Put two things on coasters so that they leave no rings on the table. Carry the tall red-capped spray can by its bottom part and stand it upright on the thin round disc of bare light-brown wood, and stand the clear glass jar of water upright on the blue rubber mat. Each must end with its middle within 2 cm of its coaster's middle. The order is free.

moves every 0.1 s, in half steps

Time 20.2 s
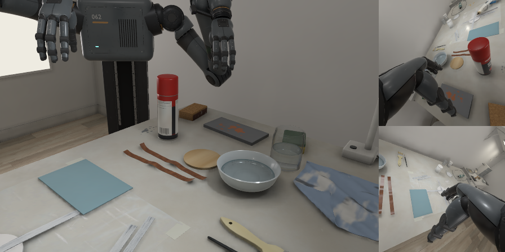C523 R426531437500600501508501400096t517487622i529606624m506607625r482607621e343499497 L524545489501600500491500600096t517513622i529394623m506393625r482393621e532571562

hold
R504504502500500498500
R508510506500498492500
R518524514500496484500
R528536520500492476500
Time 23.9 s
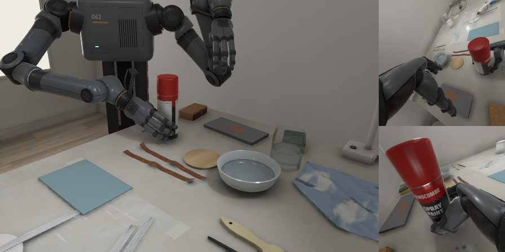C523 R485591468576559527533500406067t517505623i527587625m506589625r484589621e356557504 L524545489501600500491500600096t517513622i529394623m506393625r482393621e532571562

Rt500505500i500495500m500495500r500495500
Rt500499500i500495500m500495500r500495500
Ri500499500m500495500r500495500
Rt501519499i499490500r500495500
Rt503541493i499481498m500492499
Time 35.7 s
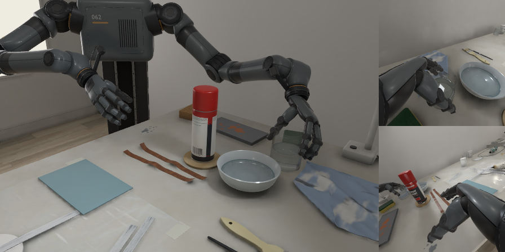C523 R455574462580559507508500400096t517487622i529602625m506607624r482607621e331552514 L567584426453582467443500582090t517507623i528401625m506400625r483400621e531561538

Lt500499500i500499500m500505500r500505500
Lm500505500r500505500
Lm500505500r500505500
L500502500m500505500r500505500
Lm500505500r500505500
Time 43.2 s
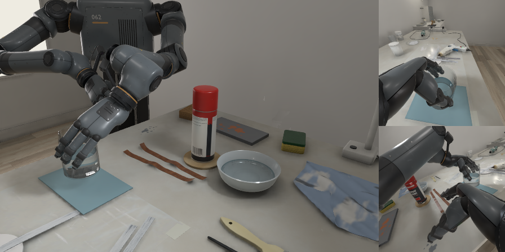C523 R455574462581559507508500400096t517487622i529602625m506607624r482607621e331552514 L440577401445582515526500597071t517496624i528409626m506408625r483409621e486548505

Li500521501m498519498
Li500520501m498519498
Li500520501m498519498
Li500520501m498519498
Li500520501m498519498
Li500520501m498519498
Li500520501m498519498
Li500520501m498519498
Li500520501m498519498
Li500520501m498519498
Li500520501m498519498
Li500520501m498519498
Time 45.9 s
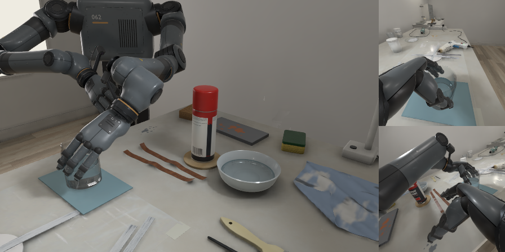C523 R455574462581559507508500400096t517487622i529602625m506607624r482607621e331552514 L440584400445582515526500597076t516499624i528407626m506407625r483409621e485548505

Lt500500501i500499500m500498500r500497500
Lt500500501i500499501m500498500r500496500
Lt501504501i500498501m500492500r499493500
Lt502510498i501492499m500488500r499487500
Lt502510497i501490497m500489500
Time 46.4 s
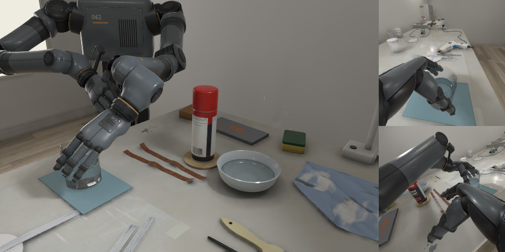C523 R455574462580559507508500400096t517487622i529602625m506607624r482607621e331552514 L440583400445582515526500597096t516512622i529396624m506397625r482397621e485548505

Lt502506498i501493497
Lt502504499i501495498
hold
L500498502t500499500
L508490500t499497501i500501500
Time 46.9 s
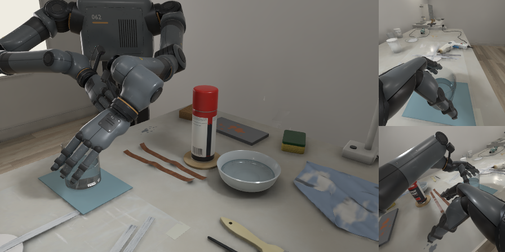C523 R455574462581559507508500400096t517487622i529602625m506607624r482607621e331552514 L440583401445582515526500597096t518516621i529390622m506393625r482393621e485548505

L516480496t499496501i500503501
L526462492
L538442489
L548428487
L552424487
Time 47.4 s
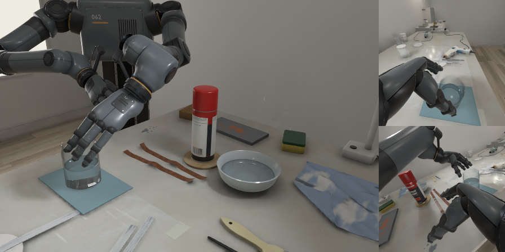C523 R455574462581559507508500400096t517487622i529602625m506607624r482607621e331552514 L450569398445582514526500597096t517513622i529397624m506393625r482393621e489543503

L550428487
L544436489
L530454493
L518472494
L510488498
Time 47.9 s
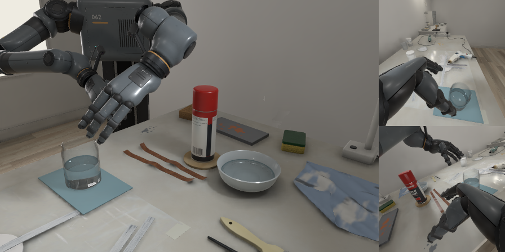C523 R455574462581559507508500400096t517487622i529602625m506607624r482607621e331552514 L459556396445582515526500597096t517513622i529397624m506393625r482393621e491532500

hold
hold
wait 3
L498500498
hold
L500500500
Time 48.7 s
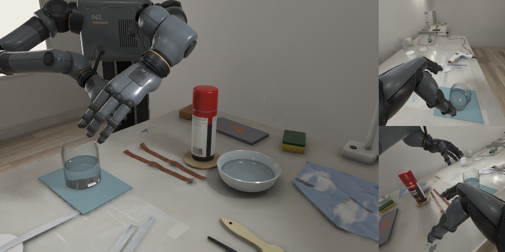C523 R455574462581559507508500400096t517487622i529602625m506607624r482607621e331552514 L459556395445582515526500597096t517513622i529396624m506393625r482393621e491531500

hold
hold
L500500500
hold
hold
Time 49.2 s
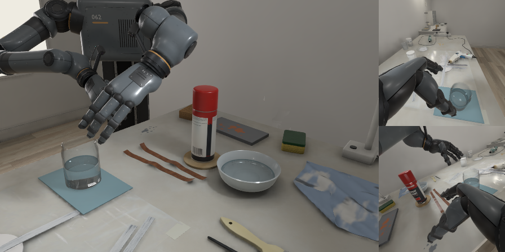C523 R455574462581559507508500400096t517487622i529602625m506607624r482607621e331552514 L459556395445582515526500597096t517513622i529396624m506393625r482393621e491531500

hold
hold
hold
hold
hold
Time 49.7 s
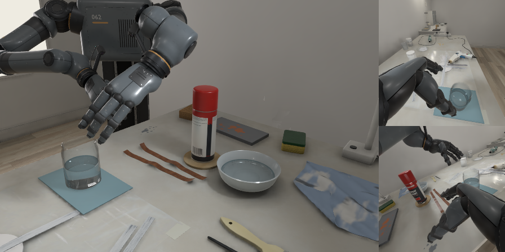C523 R455574462581559507508500400096t517487622i529602625m506607624r482607621e331552514 L459556395445582515526500597096t517513622i529396624m506393625r482393621e491531500

done
